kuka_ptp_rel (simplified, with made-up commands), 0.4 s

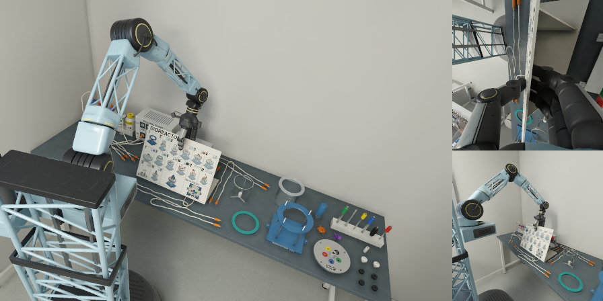R joints -3 46 -30 100 18 64 -23, 596 -193 1040, -40 9 -91, 89 -19 -41, 0, tips 0 -13 175, 30 10 178, 0 9 178, -30 8 177. Torso joints 647. Base. Camera -588 -432 2015, 78 1 -62, 15 -97 17

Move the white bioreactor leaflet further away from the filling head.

PTP_REL {A1 -0.29, A2 -1.72, A3 -0.47, A4 -0.31, A5 -0.94, A6 1.87, A7 0.49}
